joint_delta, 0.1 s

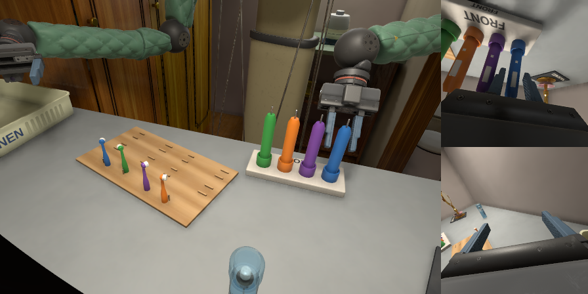R joints 13 4 6 89 78 -66 107, 838 -161 217, 55 83 -14, 83 -55 0, 110. L joints -29 45 -12 129 -5 -63 62, 469 405 107, 62 21 -76, -32 95 1, 37. Torso joints 945. Camera 1000 456 419, -68 -45 -58, -57 82 3

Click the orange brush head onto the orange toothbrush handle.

hold
